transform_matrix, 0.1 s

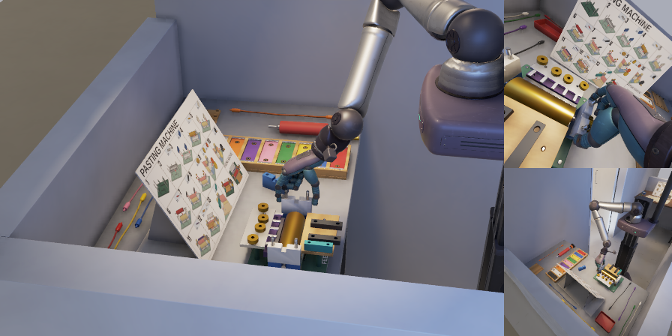R 432 -36 95, 0 12 -99, 100 0 0, 51, tips 15 1 124, 15 90 125, 6 43 74, -10 40 66, -22 39 59. Base. Camera 208 1441 1156, 19 -82 -54, -98 -20 -3
matrix: -0.003 1.000 0.002 0.432 0.993 0.002 0.122 -0.036 0.122 0.002 -0.993 0.095; gripper: 0.051; thumb: 0.015 0.001 0.124; index: 0.015 0.090 0.125; middle: 0.006 0.043 0.074; ring: -0.010 0.040 0.066; little: -0.022 0.039 0.059
base: 0.000 0.000 0.000

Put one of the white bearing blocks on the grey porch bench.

matrix: -0.003 1.000 0.002 0.432 0.993 0.002 0.121 -0.036 0.121 0.002 -0.993 0.095; gripper: 0.033; thumb: 0.016 0.024 0.124; index: 0.016 0.067 0.124; middle: 0.006 0.043 0.071; ring: -0.010 0.040 0.063; little: -0.021 0.039 0.056
